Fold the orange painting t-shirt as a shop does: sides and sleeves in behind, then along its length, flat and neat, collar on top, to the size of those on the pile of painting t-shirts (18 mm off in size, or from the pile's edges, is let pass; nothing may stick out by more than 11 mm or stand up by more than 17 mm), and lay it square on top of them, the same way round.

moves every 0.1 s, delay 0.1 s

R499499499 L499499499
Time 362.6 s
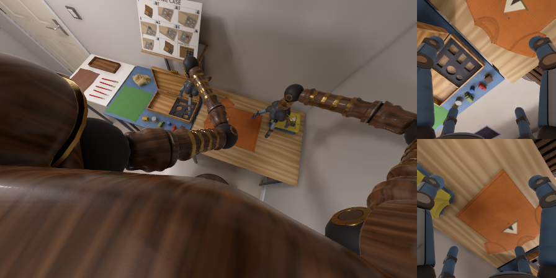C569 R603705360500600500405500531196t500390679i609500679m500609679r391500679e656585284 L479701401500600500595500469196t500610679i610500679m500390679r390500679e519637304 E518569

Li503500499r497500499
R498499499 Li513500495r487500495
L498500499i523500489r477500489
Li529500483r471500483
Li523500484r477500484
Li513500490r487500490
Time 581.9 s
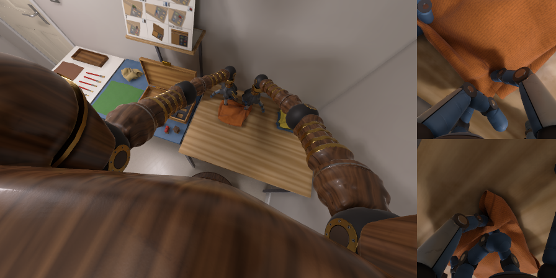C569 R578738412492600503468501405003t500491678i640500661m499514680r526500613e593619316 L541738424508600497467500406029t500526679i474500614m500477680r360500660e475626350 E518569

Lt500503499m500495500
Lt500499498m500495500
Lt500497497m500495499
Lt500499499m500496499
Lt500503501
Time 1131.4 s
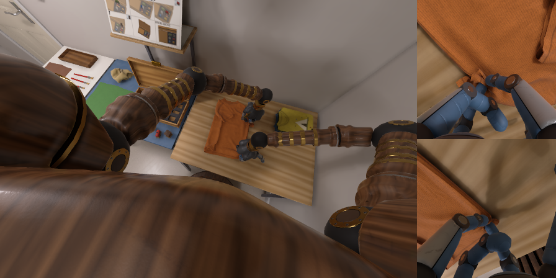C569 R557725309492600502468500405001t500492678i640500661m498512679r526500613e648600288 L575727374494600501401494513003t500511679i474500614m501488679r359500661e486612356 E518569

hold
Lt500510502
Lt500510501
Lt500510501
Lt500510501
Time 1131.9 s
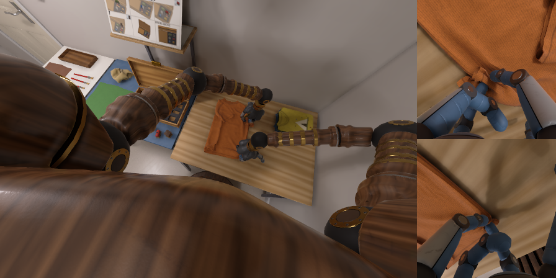C569 R557725309492600502468500405001t500492678i640500661m498512679r526500613e648600288 L575727374494600501401494513015t500525681i474500614m500490678r359500661e486612356 E518569

Lt500510500
Lt500510500
Lt500506499
Lt500500498
Lt500497497
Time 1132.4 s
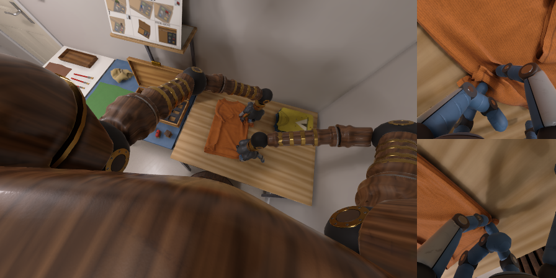C569 R557725309492600502468500405001t500492678i640500661m498512679r526500613e648600288 L575727374494600501401494513029t500538681i474500614m500490678r359500661e486612356 E518569

Lt500495497
Lt500499499
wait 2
L500499499
L501499499
L503499498
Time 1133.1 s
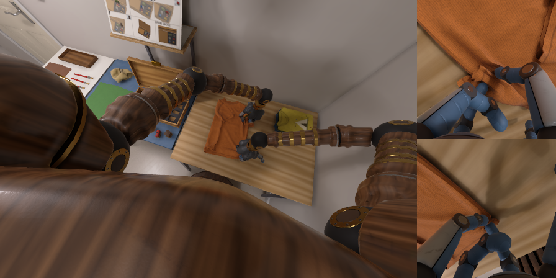C569 R557725309492600502468500405001t500492678i640500661m498512679r526500613e648600288 L575727374494600501401494513025t500535679i474500614m500490678r359500661e486612356 E518569

L504499498
L505500498
L504500498
L503499499m500500501
L503499499
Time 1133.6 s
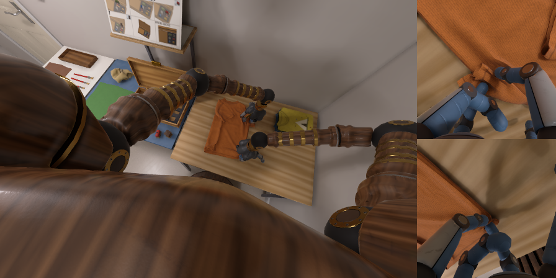C569 R557725309492600502468500405001t500492678i640500661m498512679r526500613e648600288 L578727373494600501401494513025t500535679i474500614m500491678r359500661e489613354 E518569

hold
L500499499
hold
hold
L499499499500500502500
L500498499500500505500
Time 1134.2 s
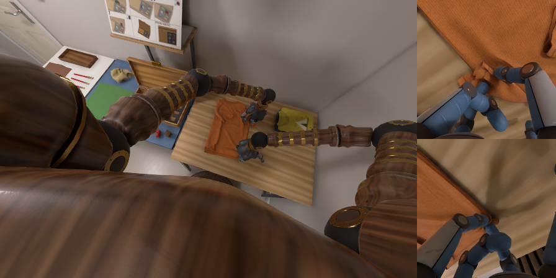C569 R557725309492600502468500405001t500492678i640500661m498512679r526500613e648600288 L579727373494600501401494513024t500535679i474500614m500492679r359500661e490613354 E518569

L501497499501500507500
L500497499502500508500
L500497499501500507500
L500497499501500506500
hold
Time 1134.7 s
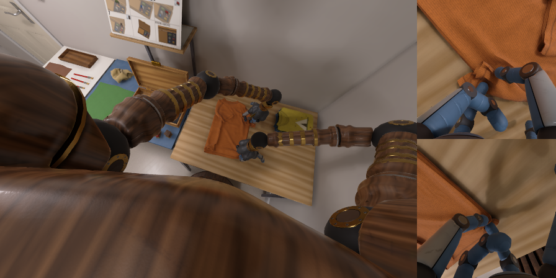C569 R557725309492600502468500405001t500492678i640500661m498512679r526500613e648600288 L579726373482598502402482513024t500535679i474500614m500491679r359500661e500611349 E518569

hold
hold
hold
hold
Lt500495500m500502498
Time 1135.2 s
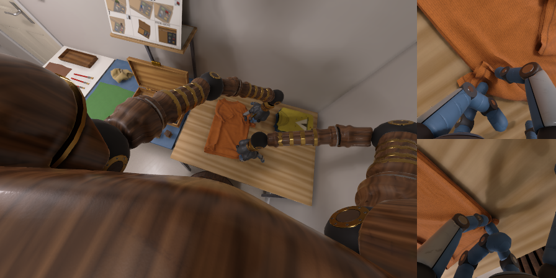C569 R557725309492600502468500405001t500492678i640500661m498512679r526500613e648600288 L579726373480598503403479513025t500535679i474500614m500491679r359500661e503611347 E518569

Lt500492501
Lt500492501
Lt500492501
Lt500492500
Lt500493500
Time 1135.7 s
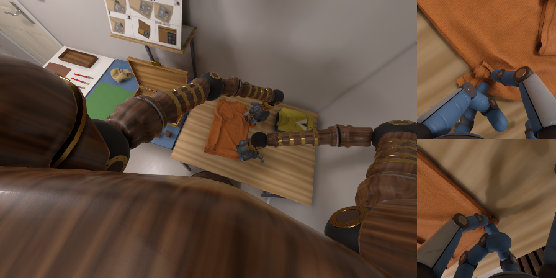C569 R557725309492600502468500405001t500492678i640500661m498512679r526500613e648600288 L579726373480598503403479513012t500525680i474500614m500493677r359500661e503611348 E518569

Lt500493500
Lt500490498
Lt500488496
Lt500488495
Lt500491496
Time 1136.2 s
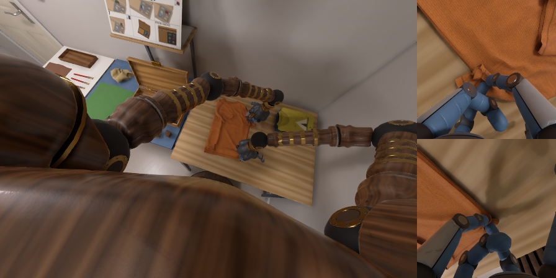C569 R557725309492600502468500405001t500492678i640500661m498512679r526500613e648600288 L579726373479598503403479513000t500511678i474500614m500492677r359500661e503611348 E518569

Lt500494497
hold
hold
L499497499
L499495499
L500493499
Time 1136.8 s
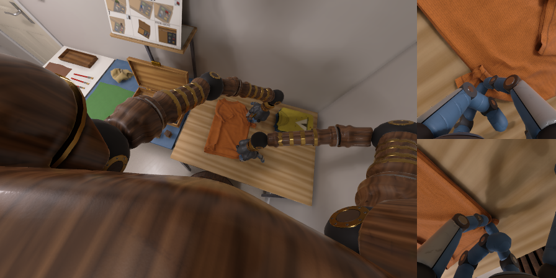C569 R557725309492600502468500405001t500492678i640500661m498512679r526500613e648600288 L579726373479598503403479513000t500506676i474500614m500490679r359500661e503611348 E518569

L500492500
L501491500
L502491499
L502492499
hold
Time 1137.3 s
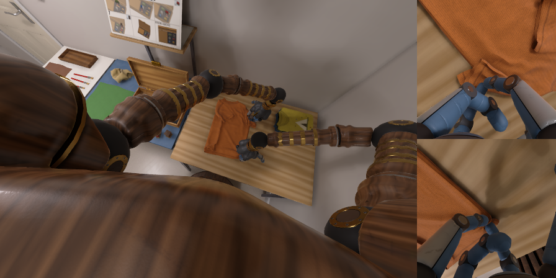C569 R557725309492600502468500405001t500492678i640500661m498512679r526500613e648600288 L581722373480598503403479513000t500506676i474500614m500490679r359500661e502609349 E518569

L499498499
hold
L499498499
L500496500
L501495500
L502495500
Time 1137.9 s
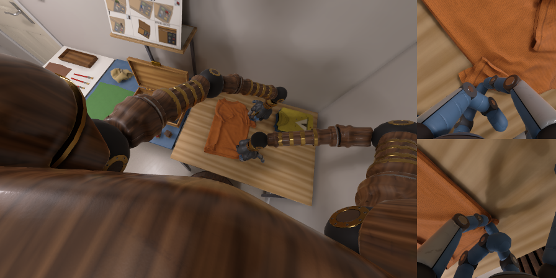C569 R557725309492600502468500405001t500492678i640500661m498512679r526500613e648600288 L581721374480598503403479513000t500506676i474500614m500490679r359500661e503608349 E518569

L502495499
hold
hold
L498499500
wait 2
Lt500507502m500505497
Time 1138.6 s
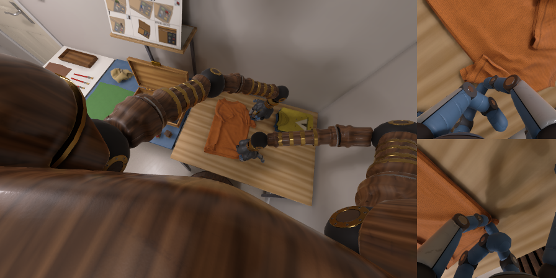C569 R557725309492600502468500405001t500492678i640500661m498512679r526500613e648600288 L582719374480598503403479513000t500506676i474500614m500490679r359500661e504608349 E518569

Lt500510502
Lt500510502
Lt500508501
Lt500502499
Lt500499498
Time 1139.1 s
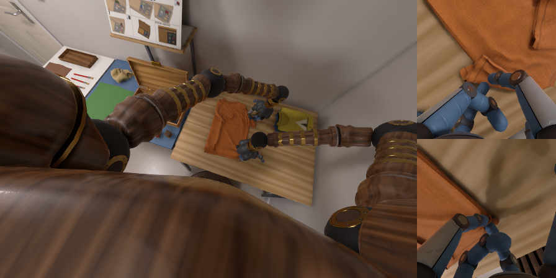C569 R557725309492600502468500405001t500492678i640500661m498512679r526500613e648600288 L582719374480598503403479513004t500518678i474500614m500494676r359500661e503608349 E518569

hold
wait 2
L496499498500498499500
L493498496500496498500
L491499496500494497500
L491499495500492496500
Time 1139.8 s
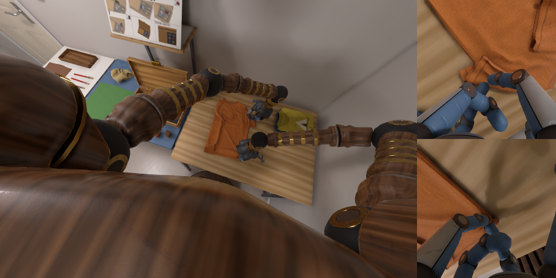C569 R557725309492600502468500405001t500492678i640500661m498512679r526500613e648600288 L581719373481598502402481510002t500516676i474500614m500494676r359500661e501608350 E518569

L490499495500491496500
L489499495501491496500
L490499495501490496500
L490500495500490495500
L490503495500490495500e482505505
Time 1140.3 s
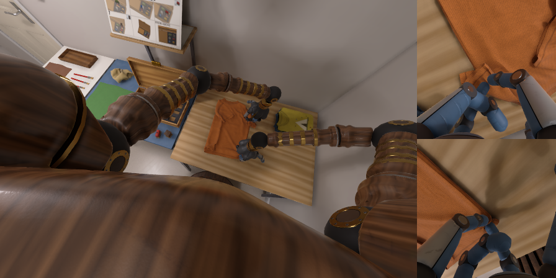C569 R557725309492600502468500405001t500492678i640500661m498512679r526500613e648600288 L577719371488599501401488493002t500516676i474500614m500494676r359500661e489611355 E518569

L490506495500490495500
L493508496500490496500
L495509497500491496500
L497508498500492496500
L497507500501492496500
